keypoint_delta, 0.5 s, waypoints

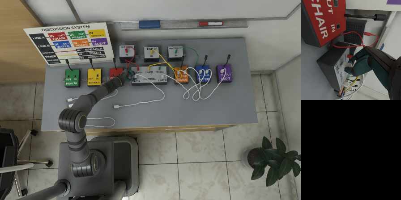R -72 1204 427, 76 65 1, 0 -2 100, 3, tips 12 28 104, 13 51 105, 6 38 53. Base. Camera 1280, 2 97 23, 100 -2 0

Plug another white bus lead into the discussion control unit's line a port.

R532474499439552505439552496t506532483i507468481m500500500 B500500500
